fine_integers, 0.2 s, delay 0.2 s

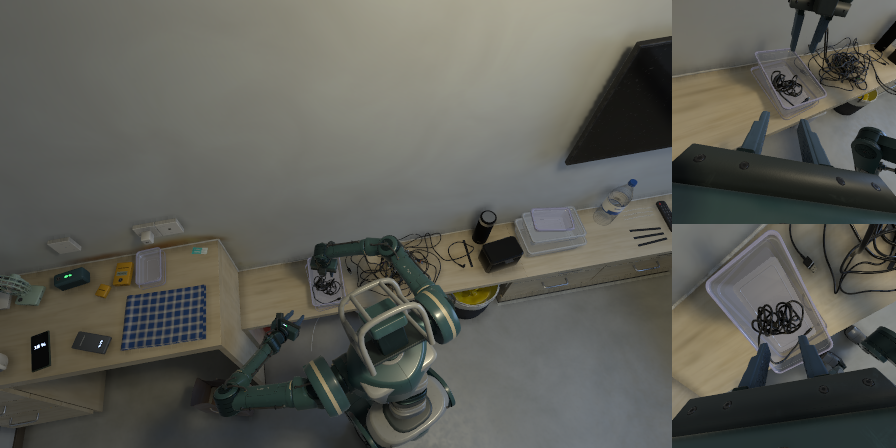R 540 -39 171, -1 0 -100, -67 -74 1, 40. L 433 167 189, 44 -69 -58, -84 -54 0, 40. Base. Camera -240 236 1998, 46 -21 -86, -52 -85 -7
53995,-3917,17110,29298,-11221,-85,4013,43314,16696,18944,21546,-11771,11211,3972,0,0,0

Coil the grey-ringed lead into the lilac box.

52427,-4020,15109,27601,-14927,-77,2100,43315,16697,18947,21545,-11771,11213,3972,-4,-3,-3
